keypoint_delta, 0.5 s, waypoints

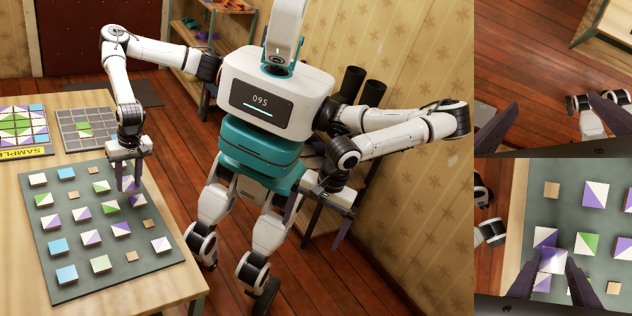R -189 900 973, 0 100 -1, -87 0 -49, 45. L 326 756 727, 0 100 0, -87 0 49, 128. Base. Camera 971, 11 60 79, 98 -17 0

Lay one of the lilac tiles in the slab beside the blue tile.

R413500673493500497508500509 L500500500500500500500499500 B500500500
